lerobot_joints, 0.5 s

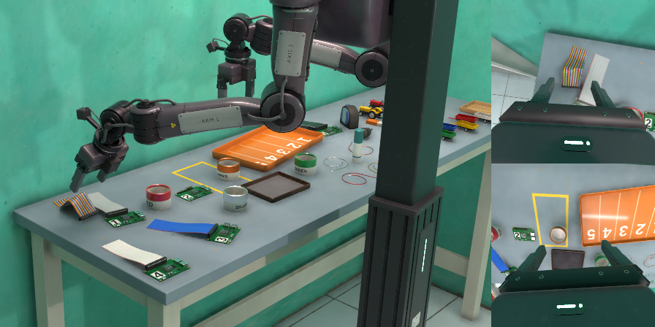R joints 0 -1 -17 103 -5 -103 22, 431 -103 183, 0 0 -100, 0 -100 0, 110. L joints 1 -5 31 85 -24 -55 -13, 520 356 93, 52 -4 -85, -6 -100 0, 72. Torso joints 930. Base. Camera -742 1597 843, 52 -77 -37, -82 -57 4
{"right_j1.pos": 0.2, "right_j2.pos": -1.1, "right_j3.pos": -17.1, "right_j4.pos": 102.6, "right_j5.pos": -4.6, "right_j6.pos": -103.0, "right_j7.pos": 21.6, "right_grip.pos": 100, "left_j1.pos": 1.0, "left_j2.pos": -4.6, "left_j3.pos": 31.4, "left_j4.pos": 84.9, "left_j5.pos": -24.3, "left_j6.pos": -54.8, "left_j7.pos": -12.7, "left_grip.pos": 65, "t1.pos": 930.5, "forward.pos": 0.0, "left.pos": 0.0, "turn_left.pos": 0.0}

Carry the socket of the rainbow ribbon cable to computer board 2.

{"right_j1.pos": 0.2, "right_j2.pos": -1.1, "right_j3.pos": -17.1, "right_j4.pos": 102.5, "right_j5.pos": -4.6, "right_j6.pos": -103.0, "right_j7.pos": 21.6, "right_grip.pos": 100, "left_j1.pos": 0.4, "left_j2.pos": -4.1, "left_j3.pos": 32.9, "left_j4.pos": 78.8, "left_j5.pos": -25.3, "left_j6.pos": -42.9, "left_j7.pos": -14.8, "left_grip.pos": 65, "t1.pos": 930.5, "forward.pos": 0.1, "left.pos": 0.1, "turn_left.pos": 0.0}
